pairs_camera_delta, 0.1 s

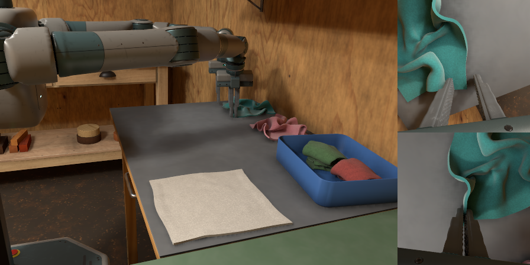R 134 -74 1305, 2 86 51, 100 0 -4, 4. L 109 -141 1461, 2 94 35, -100 3 -3, 37. Base. Camera 1203, 3 -94 -35

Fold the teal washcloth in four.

R: position x=+2 y=+1 z=+0 rotation rx=+0.4 ry=+0.1 rz=-0.1 grip=-4 | L: position x=+9 y=+4 z=+2 rotation rx=+0.2 ry=+0.0 rz=-0.2 | base forward=+0 left=+0 turn_left=+0.0
